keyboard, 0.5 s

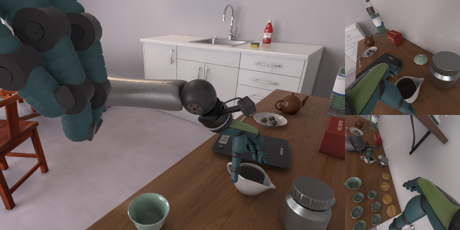R -106 47 115, 0 100 0, 99 0 11, 96, tips 15 -12 123, 21 106 124, 4 106 125, -13 107 122, -28 104 102. L 184 340 438, 20 94 -27, -80 0 -60, 96, tips 15 12 123, 21 -106 124, 4 -106 125, -13 -107 122, -28 -104 102. Camera 408, 0 42 91, 100 0 0

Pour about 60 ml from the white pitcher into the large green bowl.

L> d3 f24 s3 x10 thumb 0 -9 1 index 0 10 1 middle 0 9 0 ring 0 10 0 little 0 5 2
